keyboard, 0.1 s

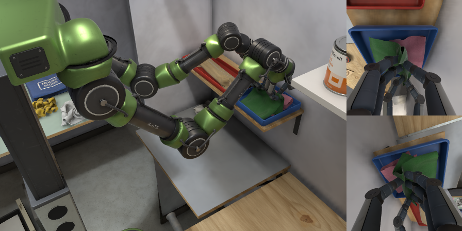R 320 720 948, 7 97 22, -93 14 -33, 0, tips 0 -9 144, 12 8 146, -12 7 148. L 283 720 1012, 30 94 -18, 88 -20 44, 0, tips 0 6 145, 12 -12 146, -12 -7 148. Base. Camera 1997, -4 64 77, 100 7 0

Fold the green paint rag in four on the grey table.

R> d4 f2 w3 L> d4 f2 w3 thumb 0 -2 -1 index 0 1 0 middle 0 1 -1
